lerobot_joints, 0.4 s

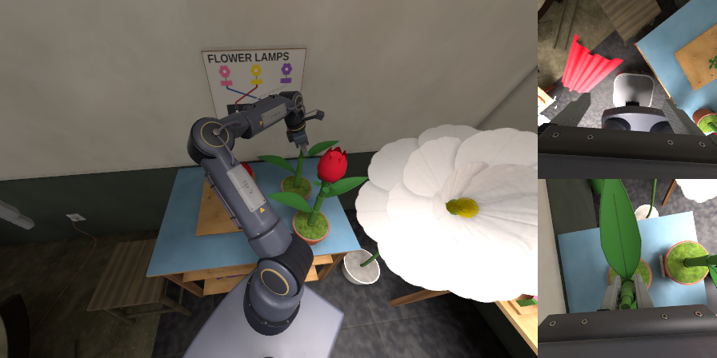R joints -2 51 -108 85 36 72 50, 227 -628 326, -29 -23 -93, -60 80 -1, 19. L joints -34 22 -3 59 -17 108 27, 432 109 537, 0 0 -100, 0 -100 0, 110. Torso joints 533. Base. Head -55 48. Camera 17 -65 805, 38 -55 -75, -82 -57 0
{"right_j1.pos": -2.0, "right_j2.pos": 50.7, "right_j3.pos": -108.4, "right_j4.pos": 85.2, "right_j5.pos": 36.1, "right_j6.pos": 72.5, "right_j7.pos": 50.0, "right_grip.pos": 17, "left_j1.pos": -33.8, "left_j2.pos": 22.1, "left_j3.pos": -3.3, "left_j4.pos": 59.3, "left_j5.pos": -16.8, "left_j6.pos": 108.4, "left_j7.pos": 26.7, "left_grip.pos": 100, "t1.pos": 533.3, "forward.pos": 0.0, "left.pos": 0.0, "turn_left.pos": 0.0, "pan.pos": -55.1, "tilt.pos": 48.3}

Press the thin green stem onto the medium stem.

{"right_j1.pos": -1.4, "right_j2.pos": 51.4, "right_j3.pos": -107.0, "right_j4.pos": 86.3, "right_j5.pos": 36.7, "right_j6.pos": 71.1, "right_j7.pos": 50.0, "right_grip.pos": 7, "left_j1.pos": -33.9, "left_j2.pos": 22.3, "left_j3.pos": -3.3, "left_j4.pos": 59.0, "left_j5.pos": -16.8, "left_j6.pos": 108.6, "left_j7.pos": 26.7, "left_grip.pos": 100, "t1.pos": 532.5, "forward.pos": -0.1, "left.pos": 0.0, "turn_left.pos": 0.0, "pan.pos": -55.1, "tilt.pos": 48.3}
